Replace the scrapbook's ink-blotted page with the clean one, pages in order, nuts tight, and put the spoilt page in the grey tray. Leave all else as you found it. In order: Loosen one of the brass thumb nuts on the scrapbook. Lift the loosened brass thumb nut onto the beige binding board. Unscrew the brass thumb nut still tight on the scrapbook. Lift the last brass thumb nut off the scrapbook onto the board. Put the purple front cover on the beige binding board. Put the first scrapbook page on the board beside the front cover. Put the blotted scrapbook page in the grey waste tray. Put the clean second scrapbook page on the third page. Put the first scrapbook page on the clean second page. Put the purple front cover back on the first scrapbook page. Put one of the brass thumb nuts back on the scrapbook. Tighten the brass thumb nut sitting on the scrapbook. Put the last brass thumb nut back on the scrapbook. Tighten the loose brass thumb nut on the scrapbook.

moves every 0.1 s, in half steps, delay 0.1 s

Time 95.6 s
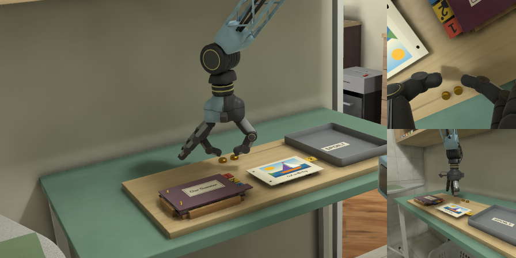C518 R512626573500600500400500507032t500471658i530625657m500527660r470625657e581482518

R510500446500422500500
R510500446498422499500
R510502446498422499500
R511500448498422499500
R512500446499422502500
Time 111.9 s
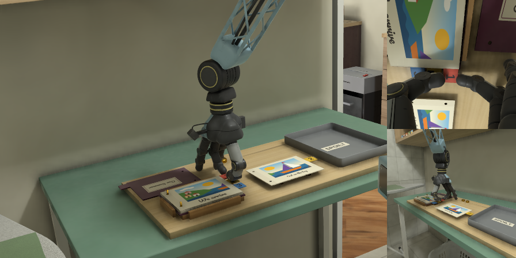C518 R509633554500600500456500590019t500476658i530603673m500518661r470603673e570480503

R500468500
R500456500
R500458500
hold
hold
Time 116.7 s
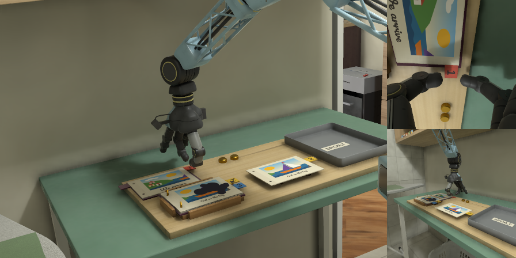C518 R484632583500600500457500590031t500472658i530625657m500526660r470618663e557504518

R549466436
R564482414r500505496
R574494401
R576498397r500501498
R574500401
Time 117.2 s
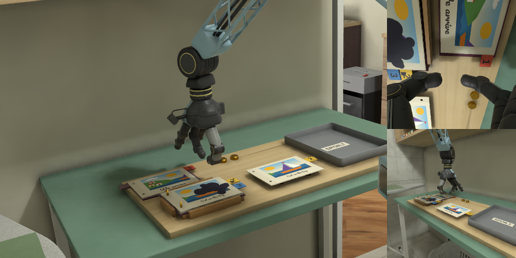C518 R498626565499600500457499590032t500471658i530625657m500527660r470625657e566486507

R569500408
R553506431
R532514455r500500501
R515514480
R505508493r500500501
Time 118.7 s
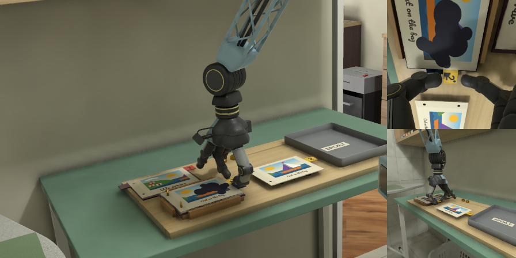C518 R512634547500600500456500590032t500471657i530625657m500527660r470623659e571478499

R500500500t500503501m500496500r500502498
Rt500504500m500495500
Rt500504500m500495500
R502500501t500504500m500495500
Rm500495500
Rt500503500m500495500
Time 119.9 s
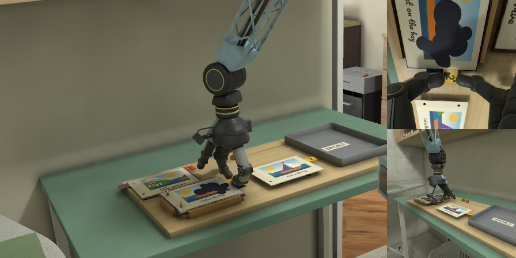C518 R512634547500600500457500590019t500476658i530622660m500518661r470619662e572478499

Rt500506497i500497502m500490495r500499500
hold
Rt500507497i500498502m500488494r500498501
Rt500508496i500494504r500493505
Rm500487493
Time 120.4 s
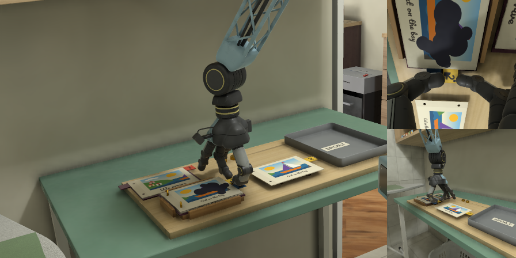C518 R512634547500600500456500590019t500476658i530617663m500518661r470617663e572478499

Rt500509496i500496503m500486493r500493505
Ri500496503m500485492
hold
Rt500510495m500484491r500497502
hold
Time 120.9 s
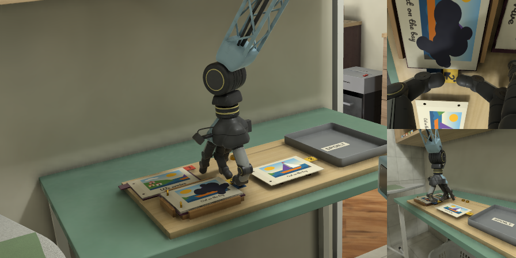C518 R512634547500600500456500590019t500476658i530609669m500518661r470608669e572478499

Rt500511494i500498501m500482490r500497502
hold
Rt500512494i500497501m500481489r500497501
R500500500i500497502m500480489
R500498500t500513493i500496502m500479488r500497501
hold
Rt500514493i500496502m500478487r500497502
hold
Rt500515492i500497502m500477486r500497502
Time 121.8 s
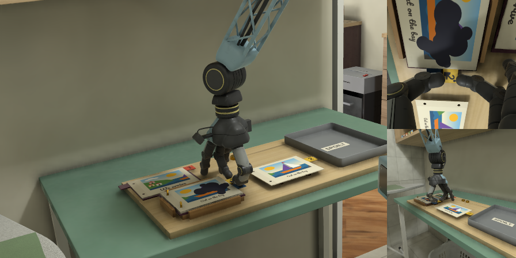C518 R512634547500600500456500590019t500476658i530602673m500518661r470602673e572478499

hold
Ri500497501m500475484r500497501
Rt500516491i500497501r500497501
hold
Ri500498501m500474483r500498501
R500494500
R500482500
R500466500t500517490i500498501r500498501
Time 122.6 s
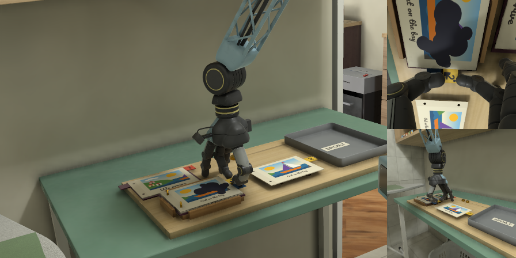C518 R512633547500600500456500590019t500476659i530597675m500518661r470596675e572477499

R500454500
R500458500
hold
R500494500
hold
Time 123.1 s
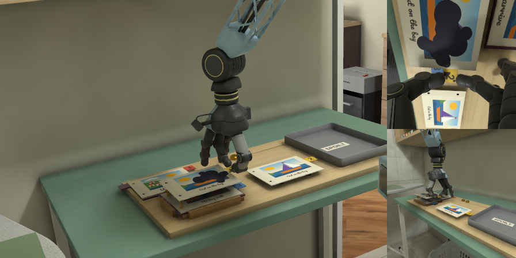C518 R512625547500600500457500590019t500476659i530595676m500518661r470595676e576473496

hold
R528498512500512500500
R555498523500526500500
R589496535500540500500
R610494544500548500500
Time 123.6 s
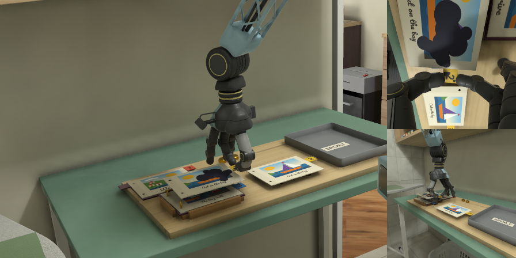C518 R517625549500600500464500593019t500476659i530595676m500518661r470595676e577472496

R622494549500554500500
R627494553500558500500
R628496552500558500500e538482507
R628496552498558499500e535486510
R630498552500558500500
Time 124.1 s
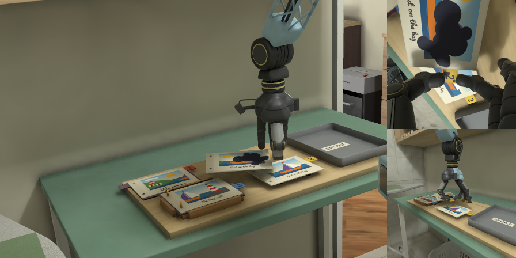C518 R546624561500600500510500599019t500476659i530595676m500518661r470595676e588467498

R629498554501558498500
R630502552501558498500
R628502552501558498500
R628504552501560498500
R627504553501558498500
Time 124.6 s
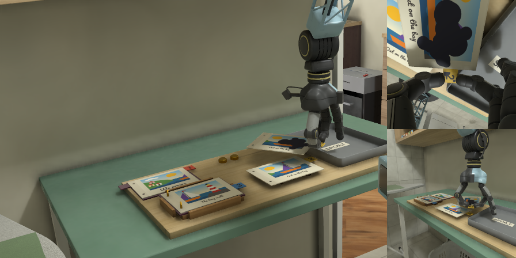C518 R579624575500600500558500581019t500476659i530595676m500518661r470595676e597465504

R618504550500554500500
R607504545500548500500
R582502532501538498500
R557502524501526498500
R528500512
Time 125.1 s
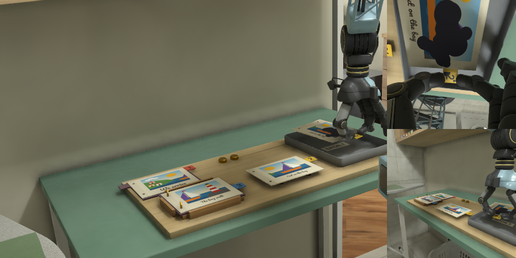C518 R607625586499600500588501548019t500476659i530595676m500518661r470595676e604467512

R511500505501504498500
hold
Rm500475484
hold
R500508496
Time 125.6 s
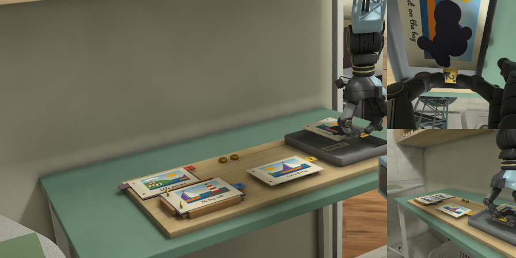C518 R611625588500600500590500543019t500476659i530595676m500518661r470595676e604467514

R498526490
R498542490500498500500
R500548496
R500542500
R500534500
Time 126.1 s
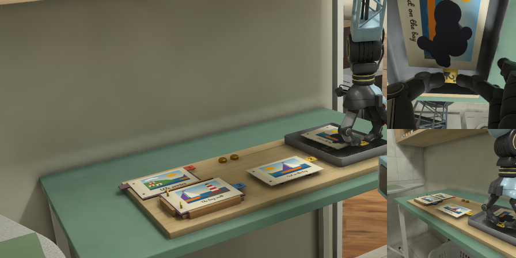C518 R611632587501600500590500544019t500476659i530595676m500518661r470595676e603470518

R500522500
hold
hold
hold
R500500500t500509495m500486493
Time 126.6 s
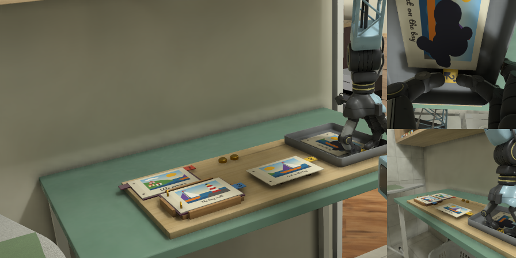C518 R611637587500600500590500544019t500476659i530595676m500518661r470595676e602473521

Rt500500499m500499500
Rt500499500m500501500
hold
Rt500498500m500502500
Rt500497500i500511494m500505500r500511494
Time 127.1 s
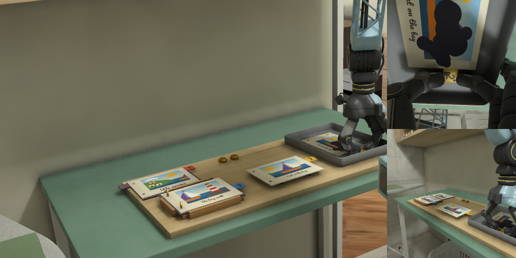C518 R611637587500600500590500544020t500476658i530595676m500519661r470595676e602473521

Rt500499500i500519489m500504500r500517491
Rt500501500i500520488m500502499r500517490
Ri500518488r500515490
Ri500511492r500513491
Ri500507494r500510493
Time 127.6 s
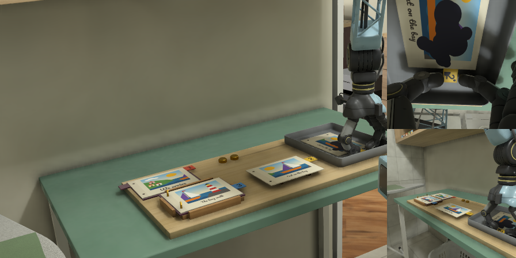C518 R611637587500600500590500544024t500475658i530617663m500522660r470613666e602473521

Rr500506495
Ri500504496
R500496500t500499500m500502500r500502498
R500474500t500496500m500504500r500504496
R500448500m500504500r500504496
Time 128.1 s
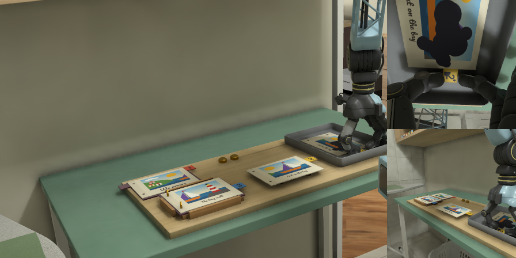C518 R611637587500600500590500544024t500475658i530620661m500523660r470622660e602473521

R494432498500494500500
R484436496500486500500r500504496
R462460488500460500500
R444486483500436500500
R431502480497422501500
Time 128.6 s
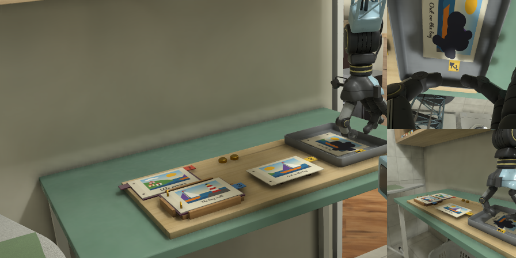C518 R607624585500600501584500554032t500472658i530621661m500526660r470622660e605466511

R429504479497420501500e494498493
R428504476499420502500e494498493
R426506475500420500500
R427506478500420500500
R427506478499420502500
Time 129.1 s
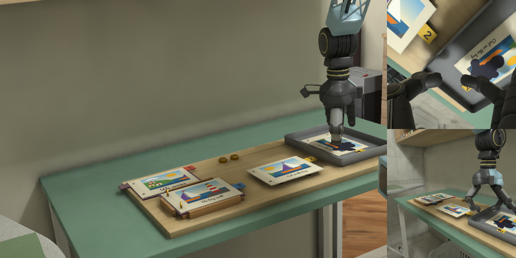C518 R589624580500600500529500596032t500471658i530621661m500526660r470622660e604465509

R429504477499420502500
R431506478499424502500
R446516484499442502500
R465524490499464502500
R486518496500484500500
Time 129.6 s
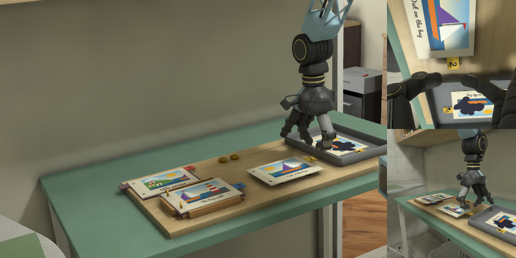C518 R572626574500600500464500593032t500471658i530621661m500526660r470622660e603466510

hold
R500500500
hold
hold
R495514502500492500500
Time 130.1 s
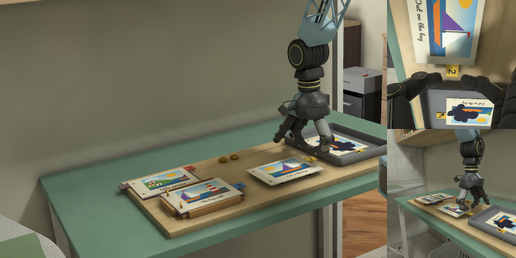C518 R570629574500600500458500591032t500471658i530621661m500526660r470622660e601467512

R490530502500486500500
R492538503500488500500
R496530500
R500516500
hold
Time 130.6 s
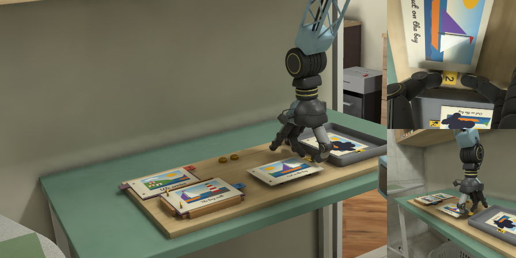C518 R568635575501600500451500587032t500471658i530621661m500526660r470622660e599471516

hold
hold
hold
Rt500503500i500504496m500498500r500503497
Rt500506500m500495500
Rm500495500
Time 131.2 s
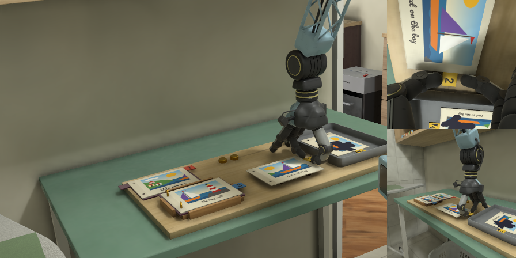C518 R568636575500600500452500587030t500473658i530621661m500526660r470621660e599471517

Rm500495500
Rt500503500m500495500
Rt500498499m500499499
Rt500501498i500503497m500495497r500502498
Rt500502498i500502498m500494497r500501499
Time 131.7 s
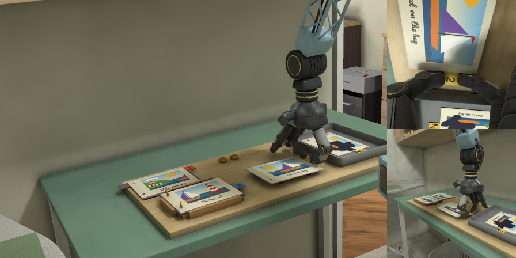C518 R568636575500600500452500587021t500476658i530620661m500520660r470621661e599471517

Ri500501499r500501499
Rm500496499r500501499
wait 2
R500488500i500503498
R498472499
R492454494
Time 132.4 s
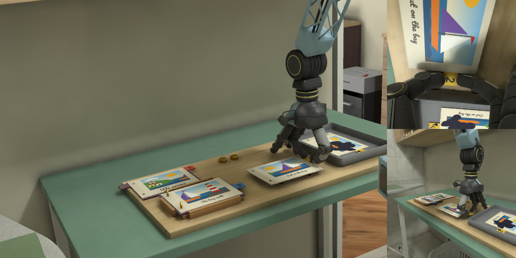C518 R568635575500600500452500587019t500477658i530618663m500519659r470617663e599471516

R479446489
R450458475
R421478460
R399494451499500497500
R394498449
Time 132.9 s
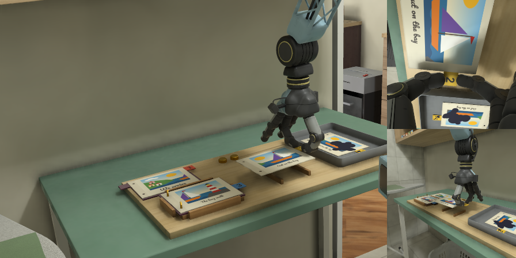C518 R559625570500600500452500587019t500477658i530620661m500519660r470617663e598466508

R394500447501500498500
R396500448
R394500447501500498500
R394500449
R397500450
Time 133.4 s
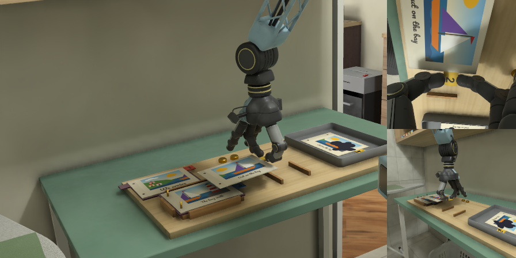C518 R532625557503600501452501588019t500477658i530620661m500519660r470617663e585470501

R406500454500500500500
R430504464
R454510476
R479506489
R493502495
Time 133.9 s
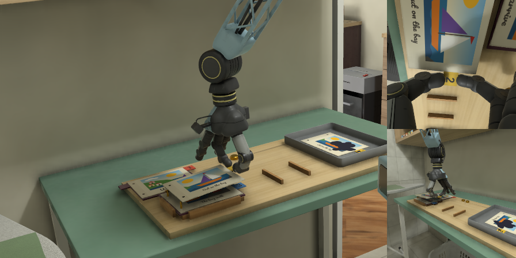C518 R512626547504600501452501588019t500477658i530620661m500519660r470617663e574475496

hold
hold
hold
hold
R500506500e490504494
R499514502e486508496
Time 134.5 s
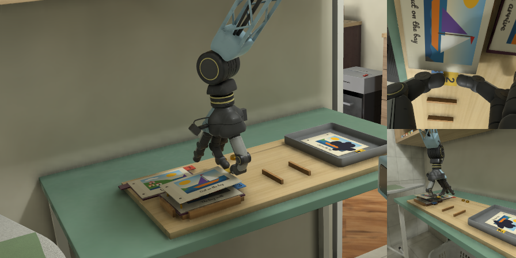C518 R511626546503600501452501588019t500477658i530620661m500519660r470617663e573475496

R500520500e487510501
R501518503e491510505
R502516501e495508507
R501516498e496506509
R503518499500500504500
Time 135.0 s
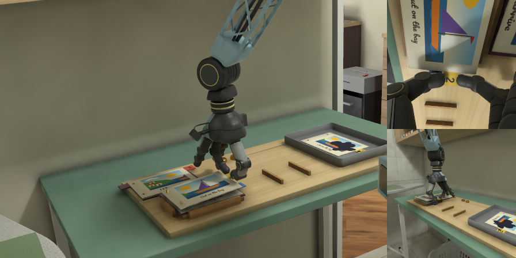C518 R511631546503600501452501588019t500476658i530620661m500519660r470617663e571477496

R502518501500500506500
R502512501498500506500
hold
hold
hold
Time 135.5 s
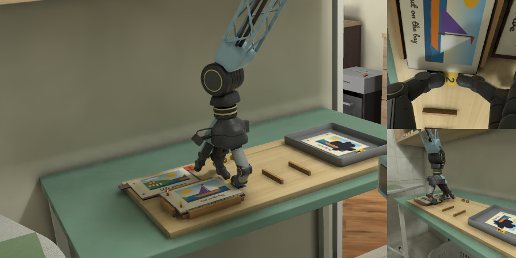C518 R511634546500600500452500588019t500477658i530620661m500519660r470617663e571478499

hold
Rt500501499m500498499r500501499
Rt500501500m500499500r500501500
Rt500499500m500501500
Rr500501499
Rt500498500m500502500
